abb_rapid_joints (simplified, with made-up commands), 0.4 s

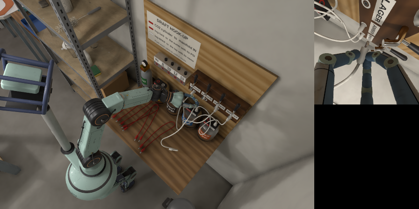R joints 11 10 98 -96 44 117, 571 -291 444, 52 -82 -24, 11 -22 97, 6, tips 0 -22 145, 7 2 146, -3 3 147. Torso joints 227. Base. Camera 4 -505 1444, 36 33 -87, 68 -74 0
MoveAbsJ [11.1,9.6,98.4,-96.4,44.4,117.1], v10, fine, tool0;
g_MoveTo 6.3;
Set_thumb [0.0,-22.4,145.0];
Set_index [6.6,1.8,146.5];
Set_middle [-3.1,2.8,146.6];
Set_torso [227.4];
Set_base [0.0,0.0,0.0];

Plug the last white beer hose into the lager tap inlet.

MoveAbsJ [9.2,20.4,98.7,-116.7,56.8,137.5], v300, fine, tool0;
g_MoveTo 33.0;
Set_thumb [0.0,4.6,130.0];
Set_index [-28.5,-16.2,113.5];
Set_middle [30.9,-18.3,111.5];
Set_base [0.1,0.0,0.0];
